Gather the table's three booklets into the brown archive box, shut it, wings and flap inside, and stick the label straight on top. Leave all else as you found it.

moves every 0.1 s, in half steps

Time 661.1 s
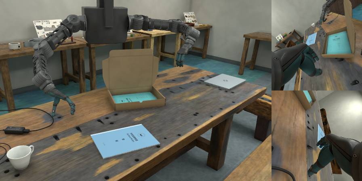C522 R403656549510584447600492506090t515494625i521599625m504600625r487600622e351594653 L580613661500600500561500579034t515478625i521429626m504429625r487428621e584565766

R460504451486514508500
R480502477493508504500
R493502492
hold
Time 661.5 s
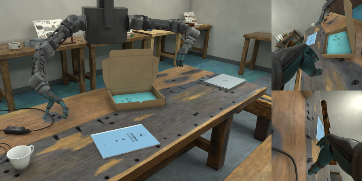C522 R398656542503581442600496499090t515494625i521599625m504600625r487600622e353594651 L580612661500600500561500579034t515478625i521429626m504429625r487428621e584565766

hold
hold
hold
B503502503
B511505513
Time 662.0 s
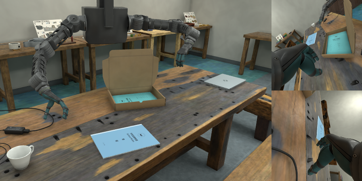C522 R398656542503581441600496499090t515494625i521599625m504600625r487600622e354594651 L580613661500600500561500579034t515478625i521429626m504429625r487428621e585565766

B524510528
B537515543
B548519554
B556520562
